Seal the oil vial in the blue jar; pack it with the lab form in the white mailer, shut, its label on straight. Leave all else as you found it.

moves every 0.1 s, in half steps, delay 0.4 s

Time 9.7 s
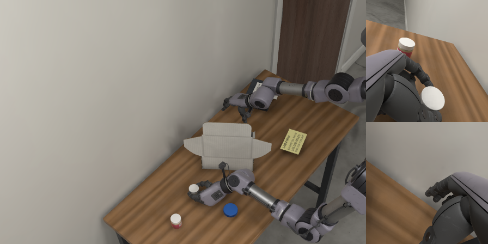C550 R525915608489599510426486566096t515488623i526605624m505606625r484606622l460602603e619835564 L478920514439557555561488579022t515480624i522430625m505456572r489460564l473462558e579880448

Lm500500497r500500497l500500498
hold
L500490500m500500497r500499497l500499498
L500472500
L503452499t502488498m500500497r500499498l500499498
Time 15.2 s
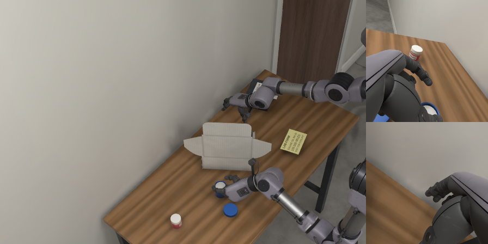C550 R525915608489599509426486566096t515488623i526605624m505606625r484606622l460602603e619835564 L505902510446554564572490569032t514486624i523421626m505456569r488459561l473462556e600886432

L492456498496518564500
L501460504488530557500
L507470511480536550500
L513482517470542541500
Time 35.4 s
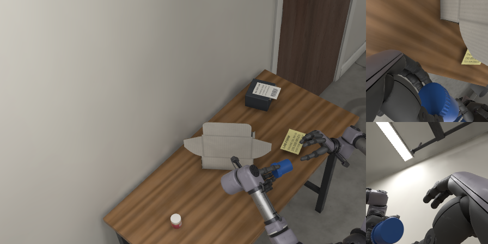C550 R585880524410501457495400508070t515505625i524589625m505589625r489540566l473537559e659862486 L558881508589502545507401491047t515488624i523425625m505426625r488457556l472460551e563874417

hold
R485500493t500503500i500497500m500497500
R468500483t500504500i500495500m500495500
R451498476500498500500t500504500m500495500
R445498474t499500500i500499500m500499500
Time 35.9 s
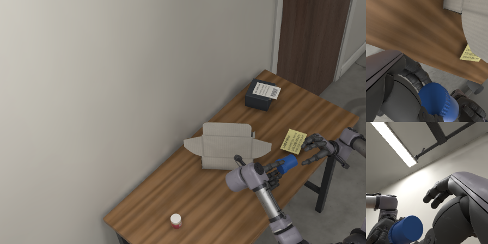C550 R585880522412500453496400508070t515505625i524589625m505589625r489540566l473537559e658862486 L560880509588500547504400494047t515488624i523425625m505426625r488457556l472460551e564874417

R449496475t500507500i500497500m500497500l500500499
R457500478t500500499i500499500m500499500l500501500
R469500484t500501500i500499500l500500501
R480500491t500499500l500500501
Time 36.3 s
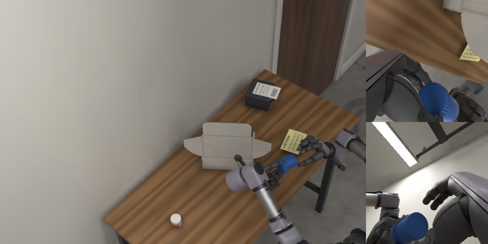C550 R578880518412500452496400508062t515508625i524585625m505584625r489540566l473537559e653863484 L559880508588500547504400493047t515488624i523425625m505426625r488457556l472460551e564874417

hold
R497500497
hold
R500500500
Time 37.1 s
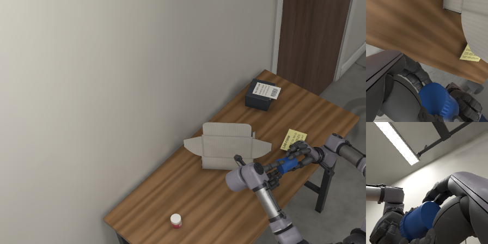C550 R569880514412500452496400508058t515510624i524584625m505583625r489540566l473538560e649864481 L560880508588500547504400493047t515488624i523425625m505426625r488457556l472460551e564874417

Rt500508500i499492500m500491500
Rt500510500i499490500m500490500
Rt500511500i499489500m500489500
Rt500499500i500499500m500499500
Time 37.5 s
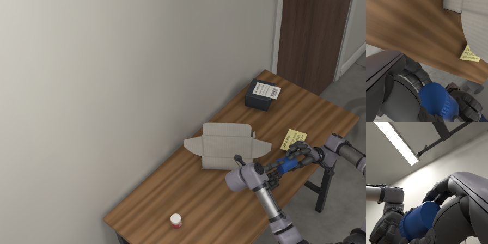C550 R569880514412500452496400508055t515512624i524582625m505581625r489540566l473538560e649864481 L559880509588500547504400493047t515488624i523425625m505426625r488457556l472460551e564874417

Rt501511498i500495499m500495498r500500499l500500498 Lt503469493i499517496m500514495
Rt502524494i499490497m500489495r500500497
Rt503532491i499485496m500484494l500500497
Rt502530492r500500497
Rt502531491i499483496m500482495r500500497l500500498
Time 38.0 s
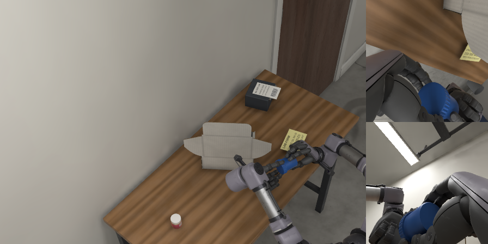C550 R569880514412500452496400508044t515517625i523575626m505576626r489540565l473538559e649864481 L559880508588500547504400494047t515487624i523424625m505426625r488457556l472460551e564874417

Rl500500498
Rt503531491r500500497l500500498
hold
Rr500501497l500501498
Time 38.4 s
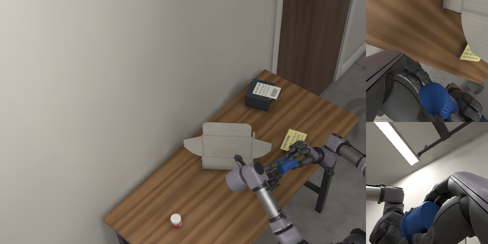C550 R569880514412500452496400508041t515519624i523575625m505575625r489540562l473538556e649864481 L560880509588500547504400493047t515487624i523424625m505426625r488457556l472460551e564874417

hold
hold
Rr500501499l500501498
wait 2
R500500500475500486500r500501499l500501499 L500498500525500512500
R500500500448500473500 L500498500552500527500
R504504495430500463500 L503502497570500537500
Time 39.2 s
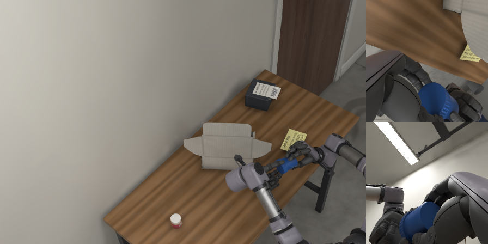C550 R569880514412500452495400508041t515519624i523575625m505575626r488542557l472539552e649864481 L560880509588500547504400493047t515487624i523424625m505426625r488457556l472460551e564874417

R501504496419502457500 L503502497581500541500t501470494
R497500501412502453500 L499498502588500545500
R499502497412502453500 L500496500588500545500
R501502498414502453500 L503496499586500545500
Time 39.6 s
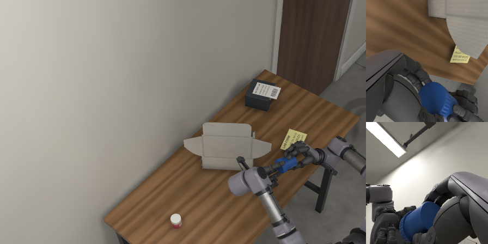C550 R569880514412500452480409535041t514519624i523575625m505575626r488543556l472540551e656874469 L560880508588501547519408466047t516487624i523424625m505426625r488457556l472460551e569878411

R500500500415502456500 L502496501585500544500
R497500501419502457500 L502498501583498542500
R497500503418502455500 L500498500585500542500
R497500503418502455500 L501500498583500542500
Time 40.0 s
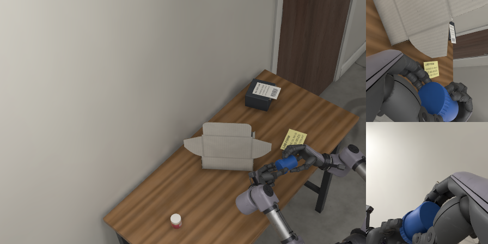C550 R569880513413501451456455578041t515519624i523574625m505575625r488543556l472540551e664883450 L560880509589501546541453422047t514487624i523424625m505425625r488457556l472460551e574883399

R497498503418502455500 L500500500583500543500
R497498503418500455500 L500500500583500543500
R497498503416500454500t506533490i499486497m500485494 L500500500585500544500
R497498501412500453500 L498500499588500545500
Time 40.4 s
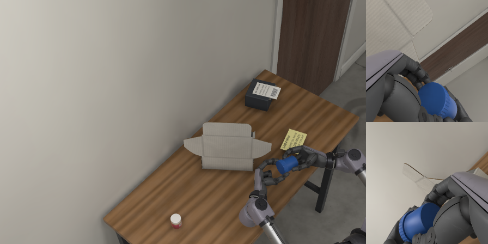C550 R569880514412500452453518586041t514518624i523573625m505574625r488543556l472540551e658884441 L560880509588500547546516413047t514487624i523424625m505425625r488457556l472460551e568884394

R497498501412500453500 L498500499590500548500
R497496503425498459500 L498500499577500542500
R497496503441498466500 L500500500560502534500
R500498500450498471500 L503504499550502529500
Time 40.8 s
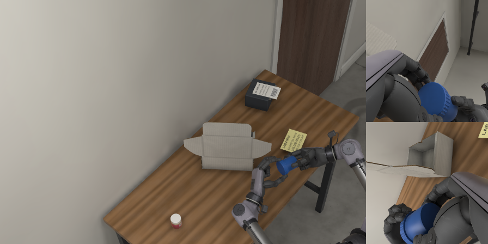C550 R569880514412499453468575558041t513518624i523573625m505574625r488543556l472540551e650881446 L560880509588500547532573440047t514487624i523424625m505426625r488457556l472460551e556879402

R500498500457498476500 L501502498541502524500
R499494502475498486500 L500500500523502514500
hold
hold
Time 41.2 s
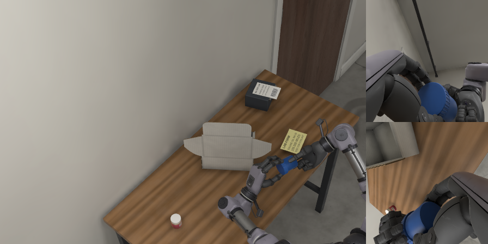C550 R569880514412500453491598517041t514519624i523574625m505575625r488543556l472540551e645876457 L560880509588500547510598482047t515487624i523424625m505426625r488457556l472460551e546867420

Lt504469493
R499498502
Rt504526493i499485497m500484496
Rt502511498i499494499m500493498
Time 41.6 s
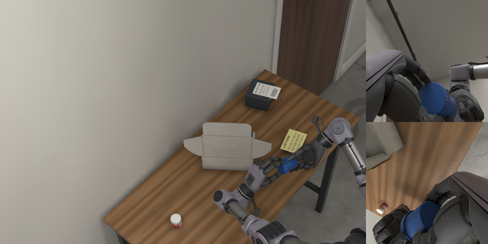C550 R569880514412500453497600507041t515520624i523575625m505575625r488543556l472540551e644875460 L560880509588499547505600492047t515487624i523424625m505426625r488457556l472460551e543860427

R502498501t499500500i500501500m500501500
Rt500499500
R499498502501500503500 L500504500498500499500
R498500499516500509500t500499500i500499500m500499500 L500504500483500493500
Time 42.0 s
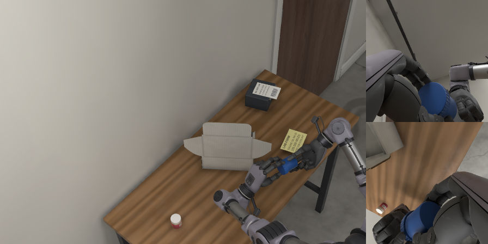C550 R569880514412500453497600507041t515519624i523575625m505576625r488543556l472540551e644875460 L560880509588500547504600492047t515487624i523424625m505426625r488457556l472460551e542860427

R498500499534500519500t500498500i500501500m500501500 L500502500464500482500
R501500496545500525500t500493500i500504500m500504500r500499502l500499502 L502502494452500474500
R501500498550500527500i501506499m500506499r500499505l500499504 L501502496447500470500
R499500502566502536500i500504500r500497506l500499504 L499500502434498464500
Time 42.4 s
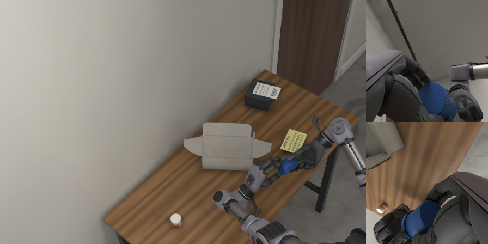C550 R569879514412500452493599514046t515518624i523579626m505579626r488543556l472540551e644875459 L560880509588500547507599486047t515487624i523424625m505426625r488457556l472460551e543862425

R499500502580502545500i500501500m500501500r500498506l500499505 L499498502417498457500
R503504497588500547500i500498500m500498500r500499505l500499504 L503500497410498452500
R503502497588500547500m500497500r500500504l500499504 L501498496412498453500
R499500502584502546500m500498500 L499494502416498454500
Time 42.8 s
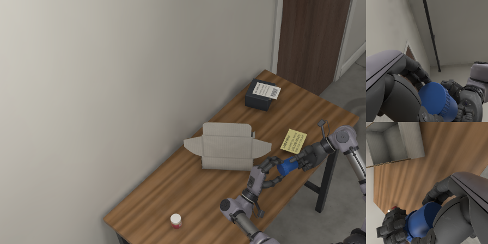C550 R569879514412500452475586545057t515512624i524584625m505584625r488541560l473539554e647879450 L560880509589500546524585453047t515487624i523424625m505426625r488457556l472460551e552876408

R499500502580502545500t500501500 L497494503418498455500
R502502501580502545500 L499496502418496455500
R502504501580500545500 L499498502419498457500
R500504500580500545500 L499498502419498457500
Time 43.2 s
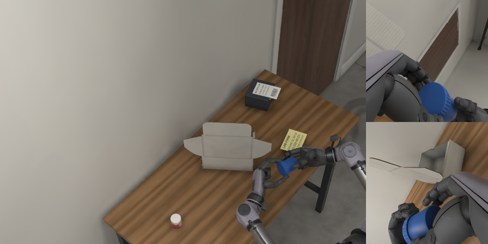C550 R569879514412500452455533583056t515511624i524582625m505582625r489540566l473538559e655883441 L560880508589501546543532416047t515487624i523424625m505426625r488457556l472460551e565883394

R499502502580500545500 L497500501417500457500
R501498503580500545500 L497500501419500457500
R501498503586500547500 L499500502414500453500t502469494i499517497m499514497
R501498503589500550500 L499498502410500452500
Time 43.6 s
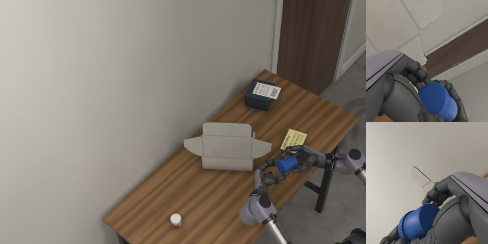C550 R569880513412500452454470584055t515512624i524582625m505582625r489540566l473538559e663884446 L560880509588500547544468416047t515487624i523424625m505426625r488457556l472460551e574883397

R501498503584500546500 L499498502415500456500
R499498502575500541500 L499498504426502462500
R501500498565498533500 L500500500437502467500
R501498498538496520500 L498500499462502480500
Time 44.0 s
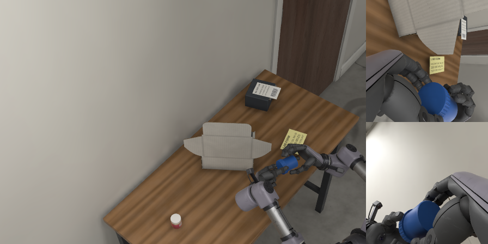C550 R569880514412500453473417549055t515512624i524582625m505582625r489540566l473538559e659878463 L560880508588499548525416452047t515487624i523424625m505425625r488457556l472460551e572880408

R501498498515496507500 Lt503470493i499517496
hold
L503500499500502500500
hold
